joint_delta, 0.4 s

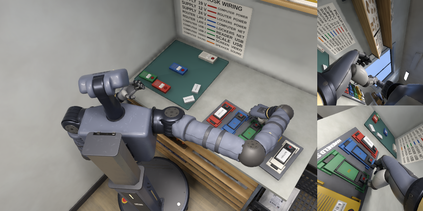R joints 75 122 -95 90 139 -66 -101, 230 -624 68, 11 -8 -99, 64 77 0, 15, tips 15 26 125, 15 68 126, 7 43 73, -10 39 65, -22 40 58. L joints -6 12 -22 137 110 -45 19, 269 -24 281, -52 -77 38, -85 41 -34, 52, tips 15 -14 124, 21 -80 125, 4 -80 125, -12 -81 122, -27 -83 109. Torso joints 617. Base. Camera -436 -342 1154, 57 18 -80, 10 -98 -15

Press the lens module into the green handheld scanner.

R475447507453508452543499t500500500i500500500m500500501r500501501l500500500 Lt500501500i500500500m500500500r500500500l499499501 B500500500
